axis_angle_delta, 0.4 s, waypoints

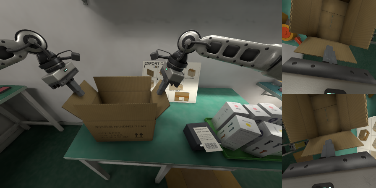R 451 -84 265, 0 32 -95, 100 2 1, 0. L 444 266 263, 1 -31 -95, -100 -2 0, 0. Base. Head 0 40. Camera 125 0 527, 77 0 -64, 0 -100 0

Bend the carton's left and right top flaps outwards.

right position: 0.1 -4.5 -4.6; rotation: -0.89 0.44 -0.12 0.4
left position: 0.0 4.6 -4.6; rotation: 0.86 0.34 0.38 0.4; gripper: 0.0
base: 0.0 0.0 0.0
